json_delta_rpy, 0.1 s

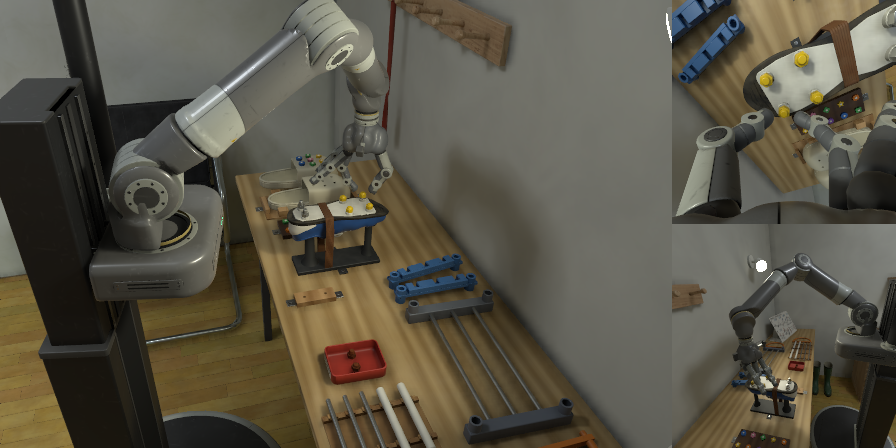R 497 395 214, 0 0 -100, -95 32 0, 27, tips 0 -26 176, 30 124 157, 0 24 178, -30 124 157. Base. Camera 305 -910 937, 8 84 -54, 100 -8 2

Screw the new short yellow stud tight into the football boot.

{"arm": {"position": {"x": -0.6, "y": 0.7, "z": -5.8}}}
